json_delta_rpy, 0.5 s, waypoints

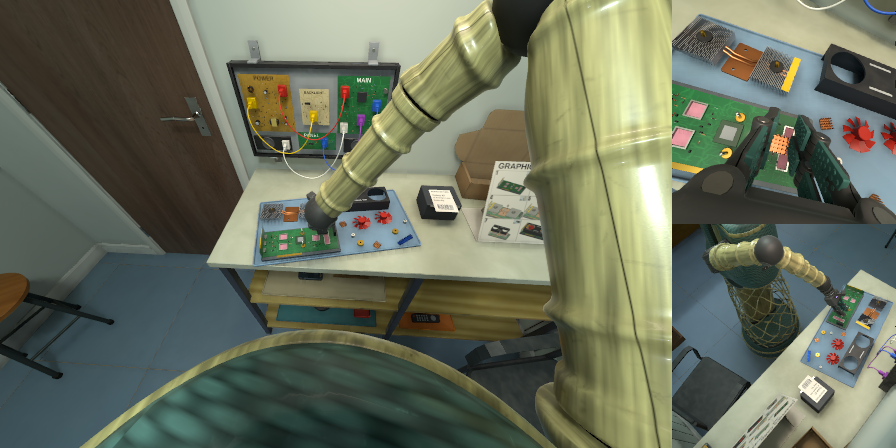R 631 220 95, 54 23 -81, 40 -92 0, 22. Camera 126 21 680, 65 18 -74, 27 -96 0

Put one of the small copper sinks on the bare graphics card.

{"arm": {"position": {"x": -8.3, "y": 22.8, "z": -25.6}, "rotation": {"roll": 0.1, "pitch": -0.2, "yaw": 0.8}, "grip": 0.17}}
